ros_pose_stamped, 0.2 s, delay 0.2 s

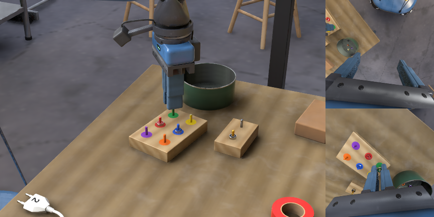R 493 -356 56, 0 0 -100, 0 100 0, 11. L 523 -95 266, 0 0 -100, 0 100 0, 94. Camera 231 -1177 554, 24 82 -51, 96 -29 -1
right_pose: {position: {x: 0.4928, y: -0.3556, z: 0.0560}, orientation: {x: 0.000, y: 1.000, z: 0.001, w: 0.000}}
right_gripper: {position: 0.0115}
left_pose: {position: {x: 0.5235, y: -0.0952, z: 0.2659}, orientation: {x: 0.000, y: -1.000, z: 0.000, w: 0.000}}
left_gripper: {position: 0.0940}

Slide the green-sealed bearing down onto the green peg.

right_pose: {position: {x: 0.4929, y: -0.3561, z: 0.0532}, orientation: {x: 0.000, y: 1.000, z: 0.000, w: 0.001}}
right_gripper: {position: 0.0005}
left_pose: {position: {x: 0.5236, y: -0.0949, z: 0.2659}, orientation: {x: 0.000, y: -1.000, z: 0.000, w: 0.000}}
